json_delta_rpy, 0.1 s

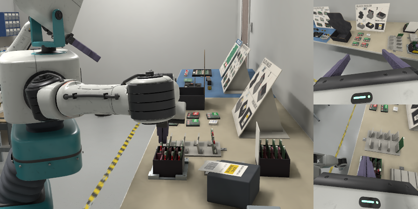R 393 -64 90, 18 59 -78, 92 -38 -7, 1. L 264 387 316, 79 -5 -61, -6 -100 0, 128. Base. Camera 16 -1184 474, 30 93 -22, 95 -31 -2

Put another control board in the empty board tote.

{"right": {"position": {"x": 0.0, "y": 0.2, "z": -1.9}, "grip": 0.00}}
